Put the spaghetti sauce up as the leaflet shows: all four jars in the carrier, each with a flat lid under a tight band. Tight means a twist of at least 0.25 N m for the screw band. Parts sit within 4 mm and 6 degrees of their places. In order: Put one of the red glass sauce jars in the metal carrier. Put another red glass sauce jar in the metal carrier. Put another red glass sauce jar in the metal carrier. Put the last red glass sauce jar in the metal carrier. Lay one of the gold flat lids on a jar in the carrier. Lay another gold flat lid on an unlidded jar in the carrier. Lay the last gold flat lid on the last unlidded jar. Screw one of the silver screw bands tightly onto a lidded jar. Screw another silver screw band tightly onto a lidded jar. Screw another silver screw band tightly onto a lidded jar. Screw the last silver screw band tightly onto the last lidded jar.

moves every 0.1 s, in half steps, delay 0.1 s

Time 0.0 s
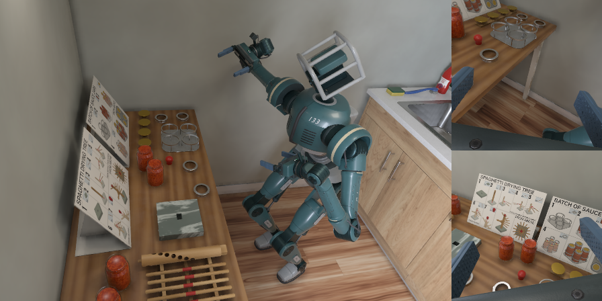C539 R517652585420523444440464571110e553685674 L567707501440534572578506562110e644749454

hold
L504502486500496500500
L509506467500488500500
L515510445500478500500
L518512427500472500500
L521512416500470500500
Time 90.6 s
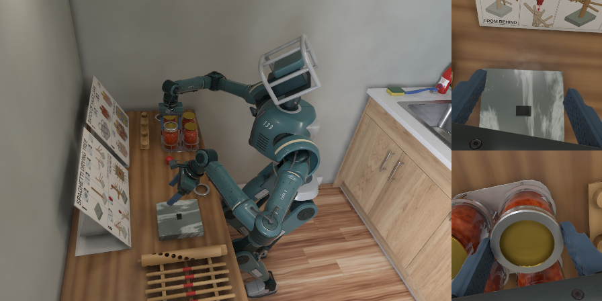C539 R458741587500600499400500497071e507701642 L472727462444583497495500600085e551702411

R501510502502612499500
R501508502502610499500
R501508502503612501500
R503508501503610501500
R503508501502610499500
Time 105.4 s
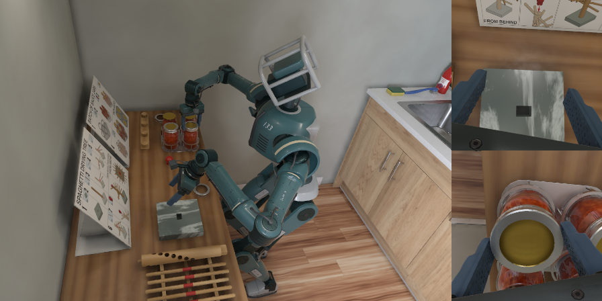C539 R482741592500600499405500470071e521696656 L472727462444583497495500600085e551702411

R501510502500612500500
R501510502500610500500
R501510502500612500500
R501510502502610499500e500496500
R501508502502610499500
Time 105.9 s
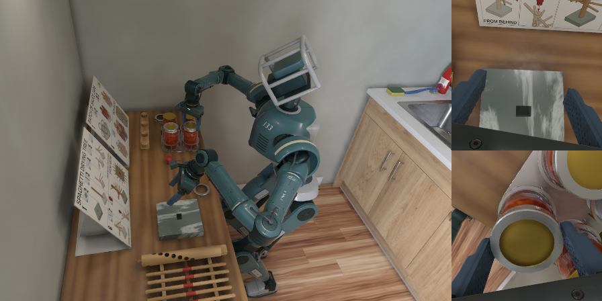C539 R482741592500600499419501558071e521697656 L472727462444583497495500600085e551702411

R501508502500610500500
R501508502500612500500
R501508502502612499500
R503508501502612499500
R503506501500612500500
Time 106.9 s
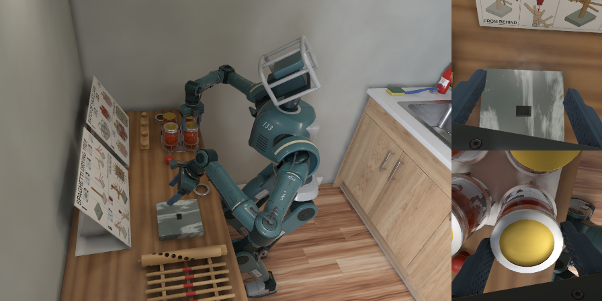C539 R482742592500600499594501535071e521697656 L472727462444583497495500600085e551702411

R500504500500604500500
R500504500500566500500
R500504500500524500500
hold
hold
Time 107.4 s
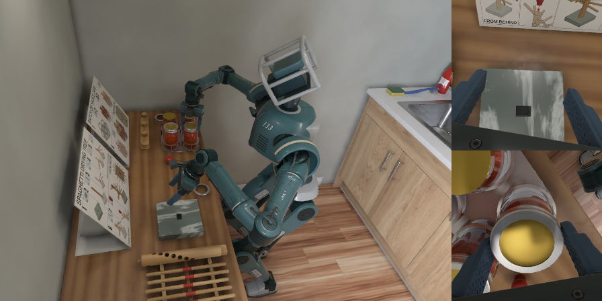C539 R482742592500600499597500477071e521697656 L472727462444583497495500600085e551702411

R500504500500502500510
R500504500500502500508
hold
hold
R500496500
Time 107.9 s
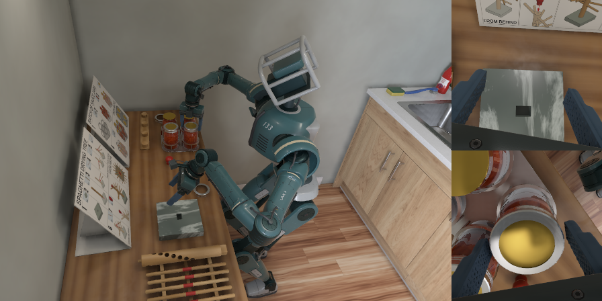C539 R482742592500600499597500476079e521697656 L472727462444583497495500600085e551702411

R500480500
R500464500500492500500
R500472500500454500500
R500490500500414500477
R500500500499394498500e500496500
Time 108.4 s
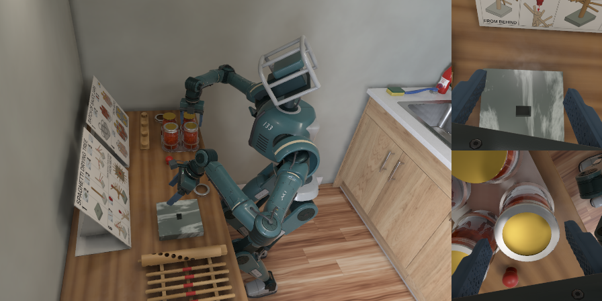C539 R482737592500600499600500510073e521696656 L472727462444583497495500600085e551702411

R500502500500392500500
R500502500500392500500
R500502500500392500500
R500498500500392500500
R500498500500392500500
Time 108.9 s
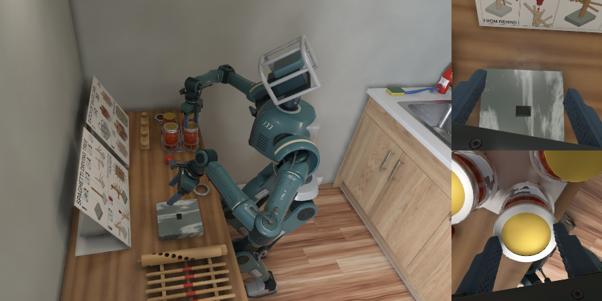C539 R482737592500600499543501590056e520696655 L472727462444583497495500600085e551702411

R500500500500392500500
R500502500500392500500e500492500
R500500500500392500500
R500500500500392500500
R500502500500390500500
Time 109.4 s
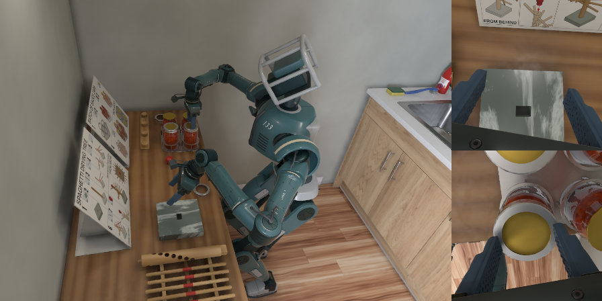C539 R482737592500600499446501584056e520696655 L472727462444583497495500600085e551702411

R500502500500398500500
R500512500500436500500
R500522500500484500500
R500518500500534500500
R498516501500574500500
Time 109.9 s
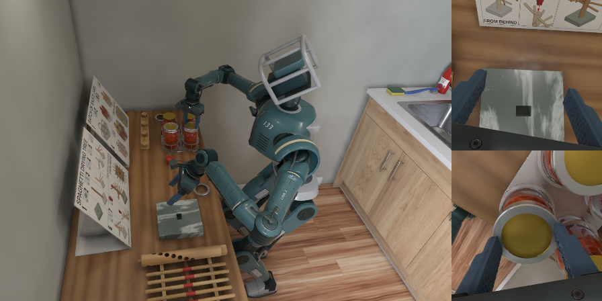C539 R482738592500600499418500558056e521696655 L472727462444583497495500600085e551702411

R498516501500592500500
R499516503500596500500
R499516503500596500500
R498514501502596499500e501500502
R498514501502598499500e501498502
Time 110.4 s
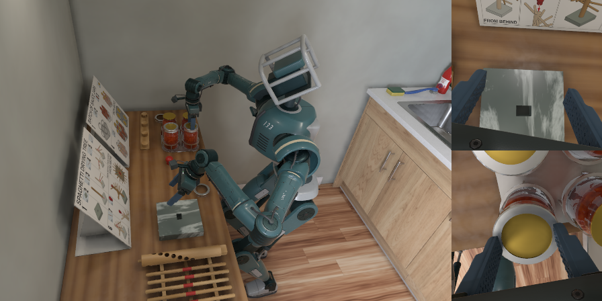C539 R482739592500600499491501600056e521697655 L472727462444583497495500600085e551702411

R499514503500596500500e504500502
R501514502500596500500e504502502
R501514502501596497500
R501514502501596497500
R501514502500592500500
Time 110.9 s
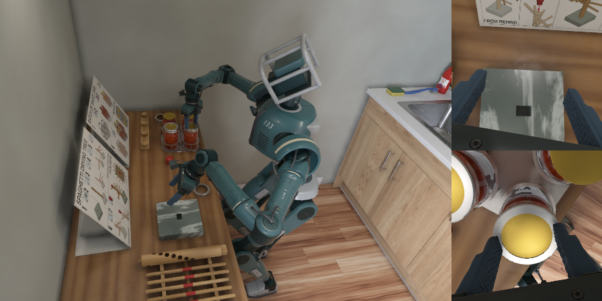C539 R482739592500600499564501577056e521696656 L472727462444583497495500600085e551701411

R501520502500572500500
R499526503502550499500
R499534503501542497500
R499538503499542498500
R501540502499550498500
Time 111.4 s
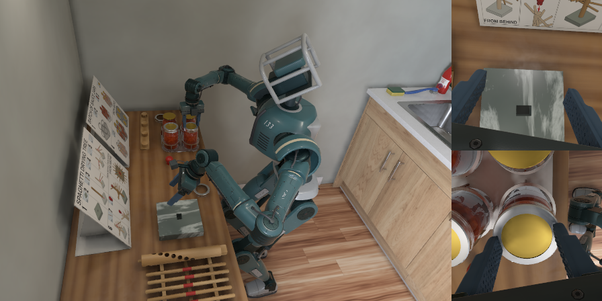C539 R482739592499600499596501528056e521697655 L472727462444583497495500600085e551701411

R501540502499562498500
R501540502502568499500
R501540502502564499500e506506506
R501540502499542498500e504500502
Re507508505
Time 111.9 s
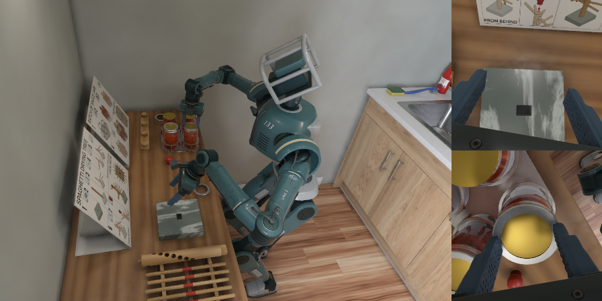C539 R482739592500600499598500479056e521696655 L472727462444583497495500600085e551702411

hold
hold
R502512503
R498486508502500499503
R477468532502482499500
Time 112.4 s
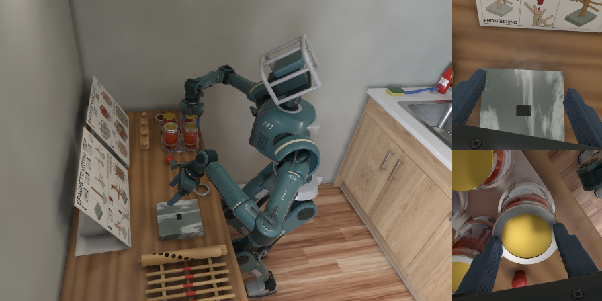C539 R482739592500600499598499478056e521697655 L472727462444583497495500600085e551702411

R454462557500460500509
R439478574500444500500
R433496585500434500506
R429506589500436500500
R430508587500442500505
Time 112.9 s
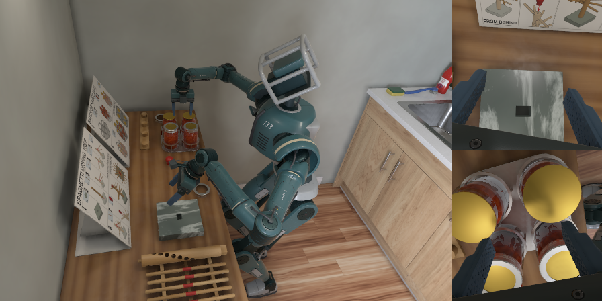C539 R466733612501600499596500528073e523695657 L472727462444583497495500600085e551701411

R430510587500444500500
R428512588499442503507
R430518587499440503500
R431528584501438502505
R436548574501432502500
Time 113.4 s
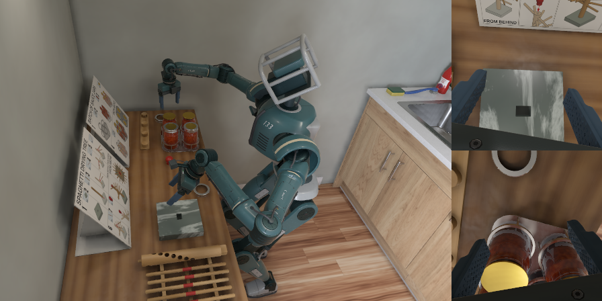C539 R447738636501600498567501574090e518696653 L472727462444583497495500600085e551701411

R445568564501428502500
R461584548501430502500
R475590528501438502500
R486578515501452502500
R494556506501468502500
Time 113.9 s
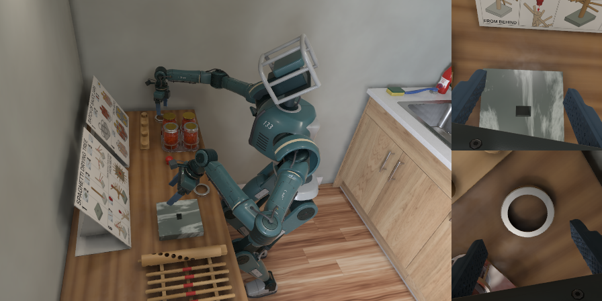C539 R437759647501600499515501599090e512702647 L472727462444583497495500600085e551701411

R497528499501484502500
hold
hold
R500500500
R500504500
